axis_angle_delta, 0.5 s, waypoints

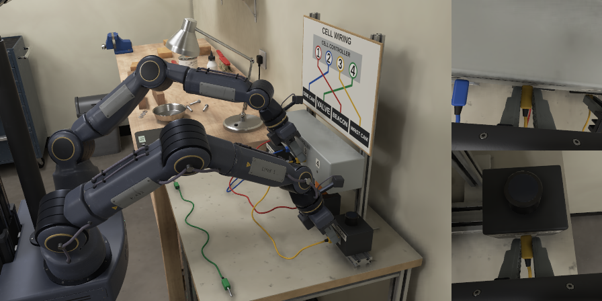R 702 -239 64, 48 -4 -88, 2 -100 5, 14. L 702 -22 195, 47 -19 -86, 0 -98 21, 14. Base. Camera 225 -1081 801, 21 87 -45, 96 -26 -5

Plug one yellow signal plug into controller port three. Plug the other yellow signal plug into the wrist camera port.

right position: -0.2 0.0 0.0; rotation: 0.06 -0.98 0.19 1.2; gripper: 0.0
left position: -0.2 -0.1 -0.1; rotation: -0.24 -0.97 -0.03 1.6; gripper: 0.0
base: 0.1 0.0 0.0
